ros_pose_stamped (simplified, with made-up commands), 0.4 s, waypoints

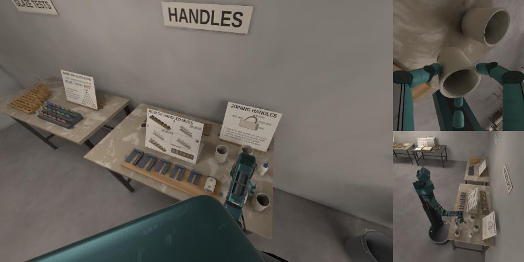R 364 233 124, -2 -47 -88, -20 -86 47, 69, tips 0 -43 152, 37 22 152, -37 21 152. Base. Head 70 48. Camera 57 74 884, 23 63 -74, 94 -34 0
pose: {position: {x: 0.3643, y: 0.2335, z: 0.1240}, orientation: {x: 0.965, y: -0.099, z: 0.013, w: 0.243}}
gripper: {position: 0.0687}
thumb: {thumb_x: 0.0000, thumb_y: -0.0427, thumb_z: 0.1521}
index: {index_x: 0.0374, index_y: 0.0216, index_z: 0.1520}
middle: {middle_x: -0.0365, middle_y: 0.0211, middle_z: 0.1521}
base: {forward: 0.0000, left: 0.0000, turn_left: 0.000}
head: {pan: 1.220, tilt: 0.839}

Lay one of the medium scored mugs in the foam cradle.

pose: {position: {x: 0.3631, y: 0.2360, z: 0.1320}, orientation: {x: 0.920, y: 0.075, z: 0.087, w: 0.374}}
gripper: {position: 0.0540}
thumb: {thumb_x: 0.0000, thumb_y: -0.0245, thumb_z: 0.1476}
index: {index_x: 0.0147, index_y: 0.0083, index_z: 0.1445}
middle: {middle_x: -0.0149, middle_y: 0.0089, middle_z: 0.1452}
head: {pan: 1.203, tilt: 0.839}
